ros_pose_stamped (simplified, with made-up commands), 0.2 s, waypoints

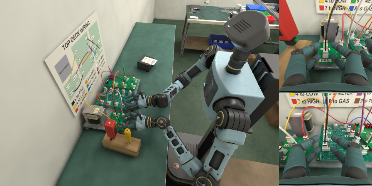R 559 45 88, 97 2 -26, 2 -100 0, 27, tips 19 -21 131, 19 22 131, -19 21 131, -19 -21 131. L 541 187 89, 96 0 -27, 0 -100 0, 25, tips 19 21 131, 19 -21 131, -19 -21 131, -19 21 131. Base. Camera 364 627 822, 13 -67 -73, -98 -19 0
right_pose: {position: {x: 0.5586, y: 0.0451, z: 0.0879}, orientation: {x: -0.794, y: -0.007, z: -0.608, w: 0.006}}
right_gripper: {position: 0.0268}
right_thumb: {thumb_x: 0.0187, thumb_y: -0.0214, thumb_z: 0.1308}
right_index: {index_x: 0.0186, index_y: 0.0216, index_z: 0.1313}
right_middle: {middle_x: -0.0186, middle_y: 0.0209, middle_z: 0.1311}
right_ring: {ring_x: -0.0186, ring_y: -0.0210, ring_z: 0.1312}
left_pose: {position: {x: 0.5409, y: 0.1873, z: 0.0892}, orientation: {x: 0.795, y: 0.000, z: 0.606, w: 0.001}}
left_gripper: {position: 0.0251}
left_thumb: {thumb_x: 0.0187, thumb_y: 0.0206, thumb_z: 0.1309}
left_index: {index_x: 0.0186, index_y: -0.0206, index_z: 0.1309}
left_middle: {middle_x: -0.0186, middle_y: -0.0210, middle_z: 0.1313}
left_ring: {ring_x: -0.0186, ring_y: 0.0208, ring_z: 0.1312}
base: {forward: 0.0000, left: 0.0000, turn_left: 0.000}

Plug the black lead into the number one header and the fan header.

right_pose: {position: {x: 0.5171, y: 0.0267, z: 0.0941}, orientation: {x: -0.802, y: -0.003, z: -0.597, w: 0.004}}
right_gripper: {position: 0.0271}
right_thumb: {thumb_x: 0.0187, thumb_y: -0.0218, thumb_z: 0.1308}
right_index: {index_x: 0.0186, index_y: 0.0213, index_z: 0.1312}
right_middle: {middle_x: -0.0186, middle_y: 0.0203, middle_z: 0.1310}
right_ring: {ring_x: -0.0186, ring_y: -0.0205, ring_z: 0.1311}
left_pose: {position: {x: 0.5124, y: 0.1807, z: 0.0953}, orientation: {x: 0.804, y: -0.001, z: 0.595, w: 0.000}}
left_thumb: {thumb_x: 0.0187, thumb_y: 0.0207, thumb_z: 0.1309}
left_index: {index_x: 0.0186, index_y: -0.0207, index_z: 0.1309}
left_middle: {middle_x: -0.0186, middle_y: -0.0211, middle_z: 0.1312}
left_ring: {ring_x: -0.0186, ring_y: 0.0204, ring_z: 0.1311}
base: {forward: -0.0001, left: -0.0001, turn_left: 0.000}
